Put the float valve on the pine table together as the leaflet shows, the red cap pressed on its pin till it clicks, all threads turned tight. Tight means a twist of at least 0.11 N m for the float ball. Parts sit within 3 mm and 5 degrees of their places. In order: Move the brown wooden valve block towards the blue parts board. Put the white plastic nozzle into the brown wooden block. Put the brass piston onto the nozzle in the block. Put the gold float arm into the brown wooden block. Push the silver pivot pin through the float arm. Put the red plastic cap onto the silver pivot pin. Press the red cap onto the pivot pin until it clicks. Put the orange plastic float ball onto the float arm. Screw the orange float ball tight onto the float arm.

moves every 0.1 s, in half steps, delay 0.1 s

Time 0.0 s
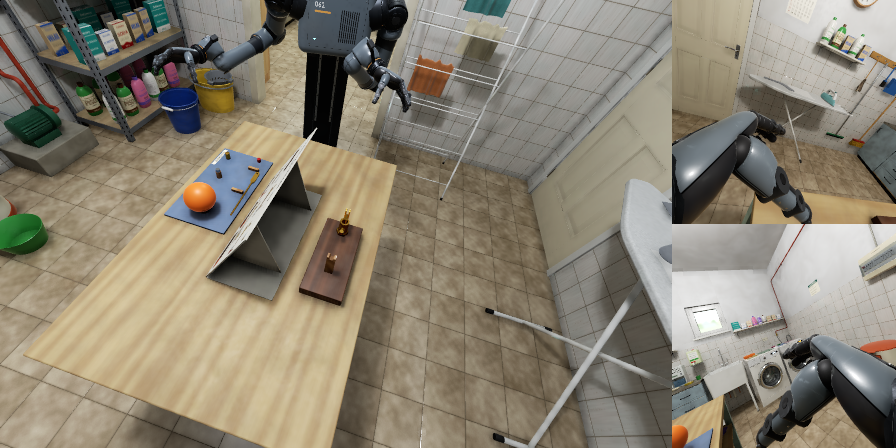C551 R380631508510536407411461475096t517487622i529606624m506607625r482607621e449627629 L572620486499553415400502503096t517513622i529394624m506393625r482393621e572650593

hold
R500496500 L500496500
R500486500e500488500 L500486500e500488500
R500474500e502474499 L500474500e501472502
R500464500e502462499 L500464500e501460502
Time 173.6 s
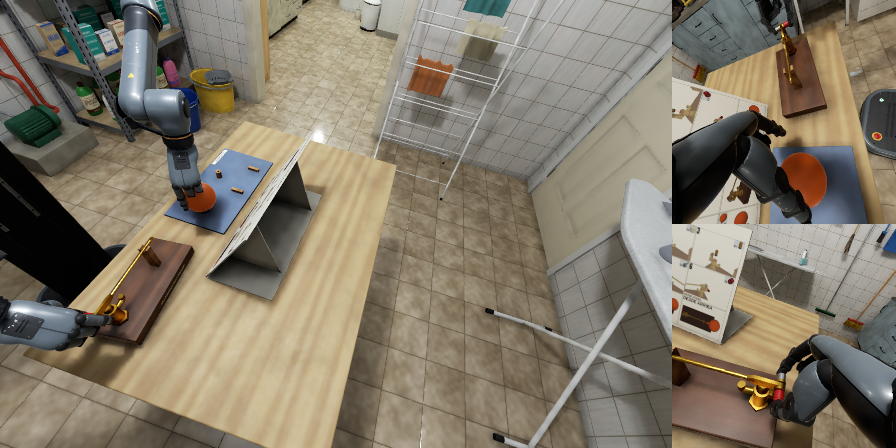C551 R404654297508594534595503468020t514519623i525567624m506544567r487541559e287603285 L423647386490593536475463590070t517513622i529397624m506456575r487460566e391554465

Rt507526494i499482494m500500497
Rt506525495i498483495
Rt506524495i499484495m500501498r500501499
Rt505523495r500501499
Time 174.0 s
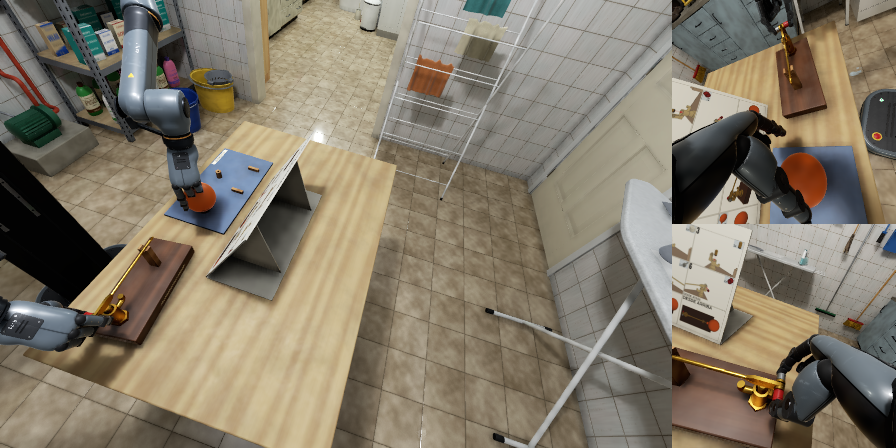C551 R404654297508594534595503468021t515519624i525567624m506544564r487542557e287603285 L423647386490593536475463590070t517513622i529397624m506456575r487460566e391554465

Rt505522495i499485495
Rr500501500
Rt505523495i499484495
Rt504525494i498483494
Rt504526494i498481494
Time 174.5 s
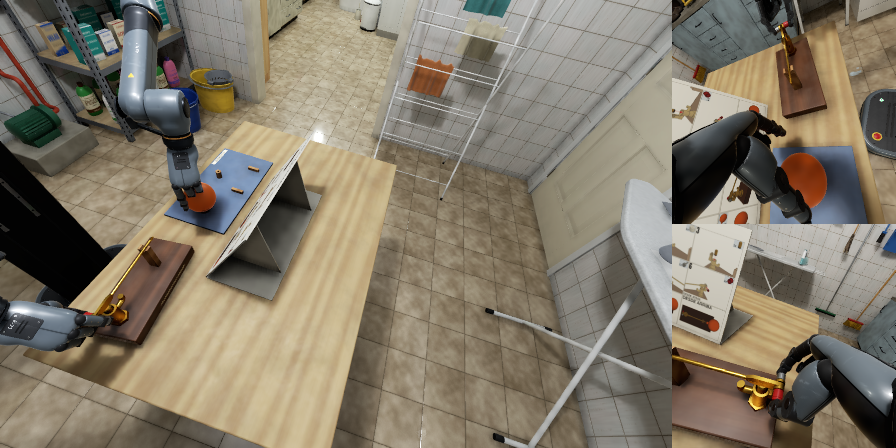C551 R404654297508594534595503468021t516519624i525567624m506545563r486543557e287603285 L423647386490593536475463590070t517513622i529397624m506456575r487460566e391554465

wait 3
Rt505525494i498482494
hold
Rt505524494i498483494
hold
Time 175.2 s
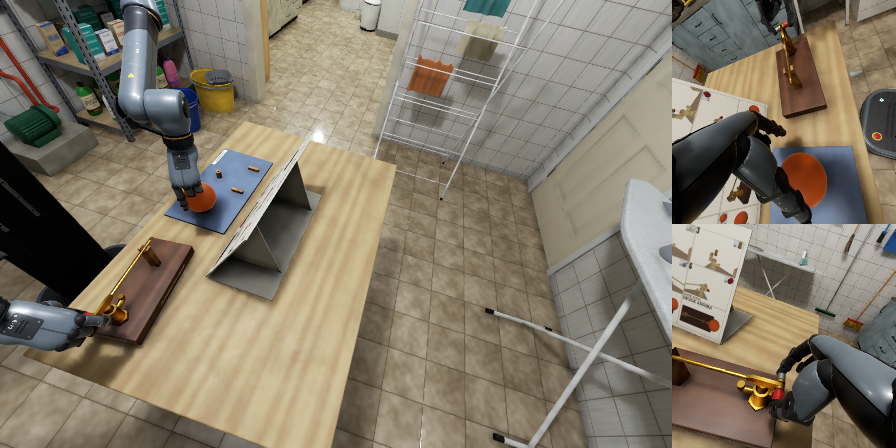C551 R404654297508594534595503468021t515519624i525567624m506545563r486543557e287603285 L423647386490593536475463590070t517513622i529397624m506456575r487460566e391554465

hold
Rt505525494
Rt505526494i498482494
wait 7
Rt506526494
hold
hold
Rt505526494
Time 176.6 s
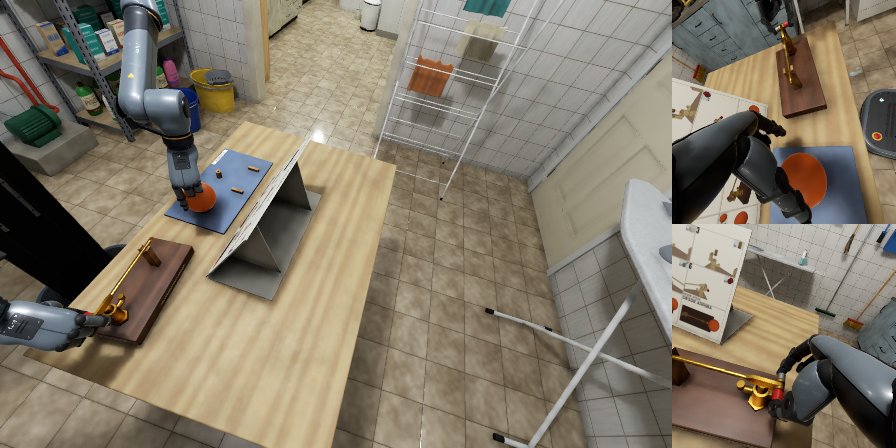C551 R404654297508594534595503468021t516518624i525567624m506545563r486543557e287603285 L423647386490593536475463590070t517513622i529397624m506456575r487460566e391554465

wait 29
Lm500500501
Lm500499510r500501504
Li500498499m500491529r500499523
Li500497499m500465545r499475549
Lm500445539r496448551
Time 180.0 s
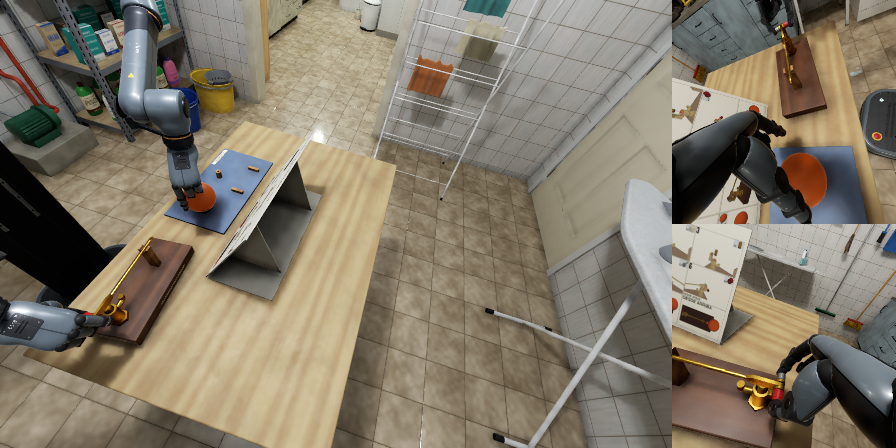C551 R404654297508594534595503468021t516518624i525567624m506545563r486543557e287603285 L423647386490593536475463590071t517513622i529397625m506453594r487461580e391554465

Lm500451521r495436531
Lm500467504r496459508
Lm500485499r498483498
Lr499491498
